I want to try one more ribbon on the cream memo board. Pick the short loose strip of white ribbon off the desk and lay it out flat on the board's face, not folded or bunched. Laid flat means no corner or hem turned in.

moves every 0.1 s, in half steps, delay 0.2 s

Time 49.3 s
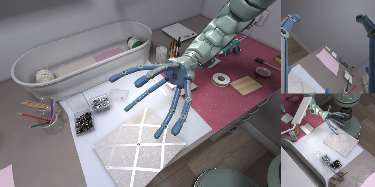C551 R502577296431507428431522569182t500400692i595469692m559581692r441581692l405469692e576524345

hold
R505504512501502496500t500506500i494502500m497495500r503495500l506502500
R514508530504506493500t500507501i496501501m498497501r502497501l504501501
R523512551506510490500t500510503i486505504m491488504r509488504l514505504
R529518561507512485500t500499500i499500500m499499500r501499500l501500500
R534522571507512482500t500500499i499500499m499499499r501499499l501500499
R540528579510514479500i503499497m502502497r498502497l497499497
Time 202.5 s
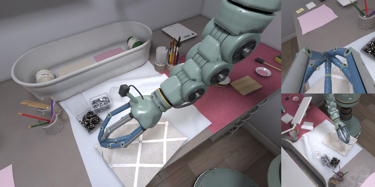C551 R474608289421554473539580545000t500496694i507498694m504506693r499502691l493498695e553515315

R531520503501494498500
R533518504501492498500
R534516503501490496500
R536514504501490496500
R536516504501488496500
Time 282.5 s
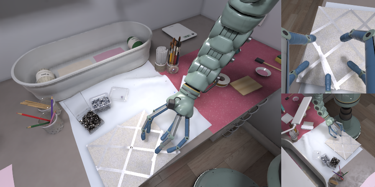C551 R514632296450572452502557582091t500448691i550484692m531542692r470542691l451484691e564524333

hold
hold
hold
hold
hold
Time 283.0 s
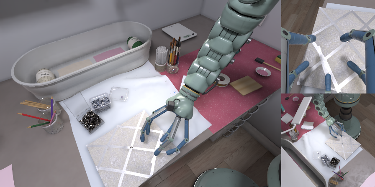C551 R513631295450572452502557582091t500448691i550484692m531542692r470542691l451484691e563524332

hold
hold
hold
hold
hold
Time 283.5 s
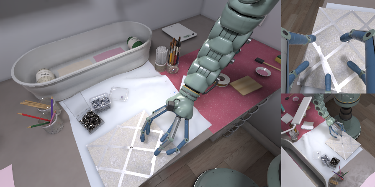C551 R514632295450572452502557582091t500448691i550484692m531542692r470542691l451484691e563524332

hold
hold
hold
hold
hold
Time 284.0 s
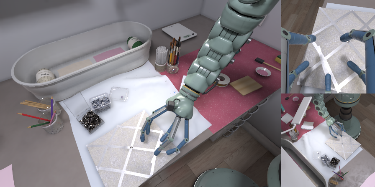C551 R514632295450572452502557582091t500448691i550484692m531542692r470542691l451484691e563524332

hold
hold
hold
hold
hold
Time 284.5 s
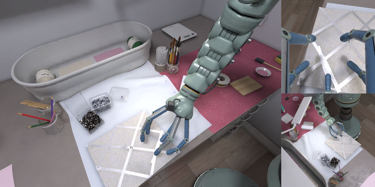C551 R514632295450572452502557582091t500448691i550484692m531542692r470542691l451484691e563524332

R497500497
R497500495
R496500492
R496500492
R496500492
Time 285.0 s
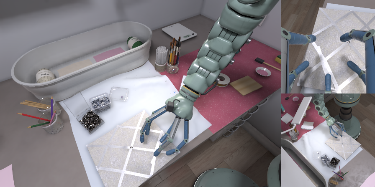C551 R513631294450572452502557582091t500448691i550484692m531542692r470542691l451484691e563524332

R496500492
R495500493
R497500495
R498498496
R498494499
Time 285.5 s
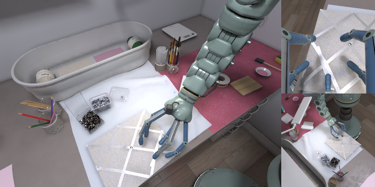C551 R512632292450572452502557582091t500448691i550484692m531542692r470542691l451484691e562523330

R502488501
R505482504
R513478516499504502500
R521478528499510502500
R530484539496512502500
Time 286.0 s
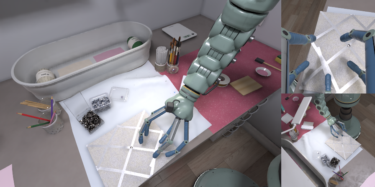C551 R513628294449571453503557582091t500448691i550484692m531542692r470542692l451484691e564520331

R532492543496510502500
R527500542497508503500
R522504532
R513504516500502500500
R505502504
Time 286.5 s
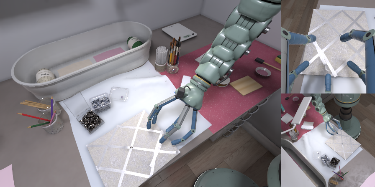C551 R520626304443569456508558581091t500448691i550484692m531542692r470542692l451484691e575520338

R500500500
hold
hold
hold
hold
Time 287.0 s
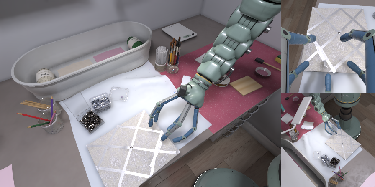C551 R520626305443570456509558581091t500448691i550484692m531542692r470542692l451484691e576520339

hold
hold
hold
hold
hold
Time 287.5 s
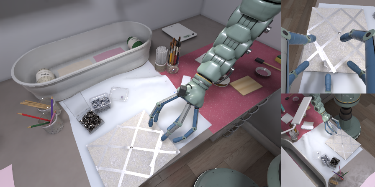C551 R520626305443570456509558581091t500448691i550484692m531542692r470542692l451484691e576520339

hold
hold
hold
hold
hold
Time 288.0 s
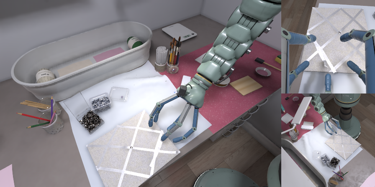C551 R520626305443570456509558581091t500448691i550484692m531542692r470542692l451484691e576520339

hold
hold
hold
hold
hold
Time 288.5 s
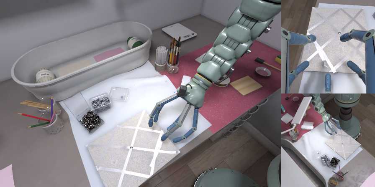C551 R520626305443570456509558581091t500448691i550484692m531542692r470542692l451484691e576520339

hold
hold
hold
hold
hold
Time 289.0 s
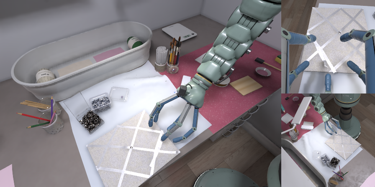C551 R520626305443570456509558581091t500448691i550484692m531542692r470542692l451484691e576520339

hold
hold
hold
hold
hold
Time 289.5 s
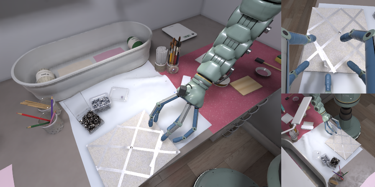C551 R520626305443570456509558581091t500448691i550484692m531542692r470542692l451484691e576520339

hold
hold
hold
hold
hold
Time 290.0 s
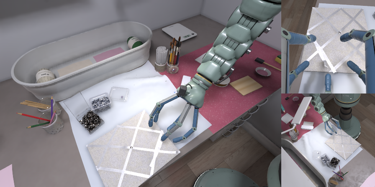C551 R520626305443570456509558581091t500448691i550484692m531542692r470542692l451484691e576520339

hold
hold
hold
hold
hold
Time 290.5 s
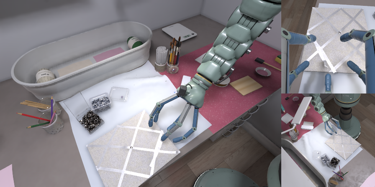C551 R520626305443570456509558581091t500448691i550484692m531542692r470542692l451484691e576520339

hold
hold
hold
hold
hold
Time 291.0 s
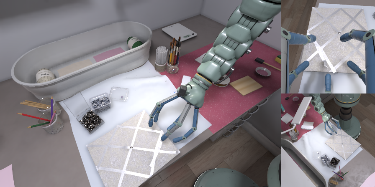C551 R520626305443570456509558581091t500448691i550484692m531542692r470542692l451484691e576520339

hold
hold
hold
hold
hold
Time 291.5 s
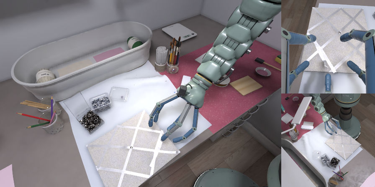C551 R520626305443570456509558581091t500448691i550484692m531542692r470542692l451484691e576520339

hold
hold
R492500488
R481502476500498500500
R472506465501494498500
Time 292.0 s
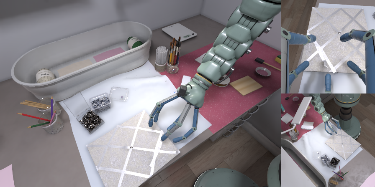C551 R520626304443569456509558581091t500448691i550484692m531542692r470542692l451484691e575520338

R470510461503492497500
R475512468503492497500
R484514479503494497500
R492512491501496498500
R497508497
